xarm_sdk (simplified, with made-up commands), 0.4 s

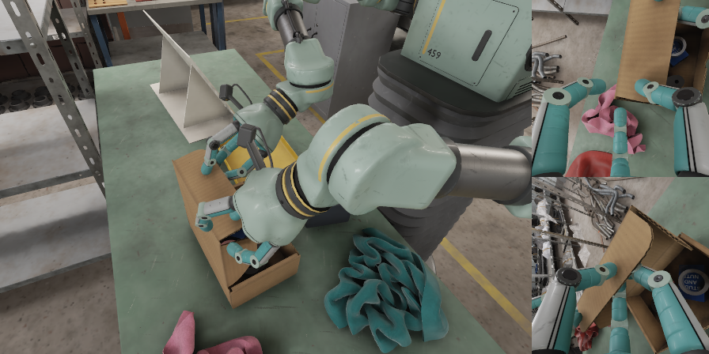R 696 3 1081, 84 4 -55, -55 -2 -84, 0, tips 0 -13 145, 5 1 145, -5 1 145. L 728 140 1100, 37 -49 -79, -81 -59 -1, 41, tips 0 29 147, 25 -14 147, -25 -14 147. Base. Camera 814 385 1460, -36 -61 -71, -87 49 3
right.set_servo_cartesian([696.2, 3.1, 1081.0, -123.3, 0.4, -87.8])
right.set_gripper_position(0)
right.move_thumb(0.0, -13.1, 144.7)
right.move_index(5.1, 1.0, 145.0)
right.move_middle(-4.8, 1.0, 145.4)
left.set_servo_cartesian([727.7, 139.9, 1099.8, -179.1, -38.0, -54.4])
left.set_gripper_position(246)
left.move_thumb(0.0, 28.7, 146.6)
left.move_index(24.8, -14.3, 146.6)
left.move_middle(-24.5, -14.2, 146.9)
base.move(0.0, 0.0, 0.0)

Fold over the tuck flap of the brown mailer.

right.set_servo_cartesian([694.4, 2.0, 1074.5, -124.0, 0.1, -88.0])
right.set_gripper_position(96)
right.move_thumb(0.0, -17.3, 146.5)
right.move_index(15.3, 8.8, 146.2)
right.move_middle(-14.7, 8.8, 146.5)
left.set_servo_cartesian([728.2, 139.4, 1084.5, -178.8, -37.4, -54.7])
left.set_gripper_position(261)
left.move_thumb(0.0, 29.9, 146.8)
left.move_index(25.9, -15.3, 146.6)
left.move_middle(-25.5, -15.1, 146.9)
